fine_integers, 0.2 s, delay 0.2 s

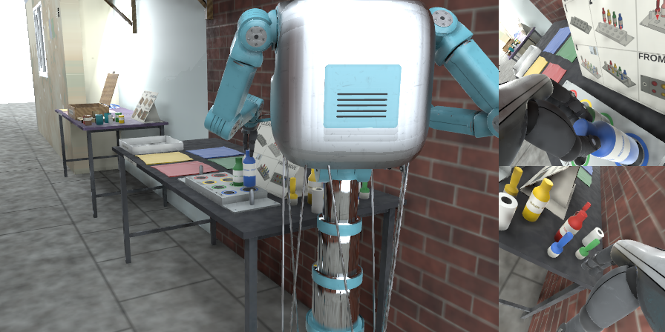R 251 -241 178, 0 0 -100, 98 18 0, 96, tips 15 -12 123, 21 106 124, 4 106 125. L 525 240 187, 0 0 -100, -98 -18 0, 19, tips 16 -29 124, 22 -62 125, 4 -64 125. Base. Camera -1239 293 532, 97 -3 -22, -3 -100 0
25054,-24053,17788,20159,24067,-53,9600,1504,-1201,12308,2122,10563,12425,405,10632,12533,52457,23974,18653,-24090,20087,16,1937,1581,-2907,12444,2187,-6243,12536,399,-6447,12544,0,0,0

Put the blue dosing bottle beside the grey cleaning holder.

25044,-24058,17789,20158,24067,-52,9600,1500,-1198,12309,2123,10560,12426,403,10630,12534,52410,23992,17667,-24089,20089,18,442,1749,-4891,11831,2081,-5081,12155,497,-5681,12252,-18,-3,1
